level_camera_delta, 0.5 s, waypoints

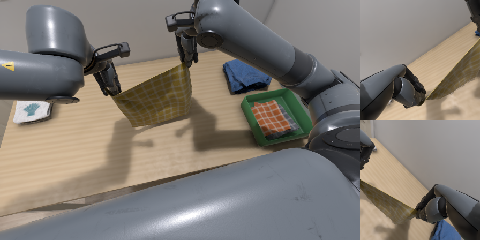R 21 349 371, 5 98 -19, -38 20 91, 0, tips 15 44 124, 24 51 125, 6 51 126, -13 47 121. L -183 378 292, 9 98 -19, 29 -21 -93, 0, tips 15 -40 123, 23 -47 124, 6 -52 126, -13 -48 121. Base. Camera 666, 0 89 46, 100 0 0

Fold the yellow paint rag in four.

R504499497499495497501t506528487i498483492m500489494r500500500 L502503496500503500500t505475489i499514493m500511494r500499500 B500500500
